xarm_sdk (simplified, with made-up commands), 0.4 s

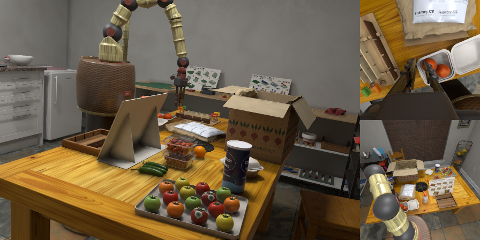R 444 255 921, 0 -1 -100, -11 -99 1, 24. Base. Camera 1622 -1582 1302, -52 83 -22, 83 55 11
arm.set_servo_cartesian([443.7, 255.1, 921.1, 179.2, 0.0, -6.1])
arm.set_gripper_position(155)
base.move(0.0, 0.0, 0.0)

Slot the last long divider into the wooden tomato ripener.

arm.set_servo_cartesian([469.0, 359.2, 912.8, 179.6, 0.3, 4.1])
base.move(0.0, 0.2, 0.0)
